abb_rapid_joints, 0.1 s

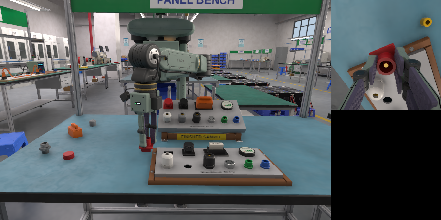R joints -34 98 86 73 83 95 75, 839 -36 87, 1 0 -100, -90 43 -1, 26. Torso joints 598. Base. Camera 1429 16 336, -97 1 -26, 1 100 1
MoveAbsJ [-33.8,98.5,86.4,73.5,83.1,95.3,75.0], vmax, fine, tool0;
g_MoveTo 25.7;
Set_torso [598.0];
Set_base [0.0,0.0,0.0];

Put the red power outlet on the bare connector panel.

MoveAbsJ [-40.7,98.5,85.9,78.9,82.7,95.5,75.9], vmax, fine, tool0;
g_MoveTo 0.2;
Set_base [0.0,0.2,0.0];
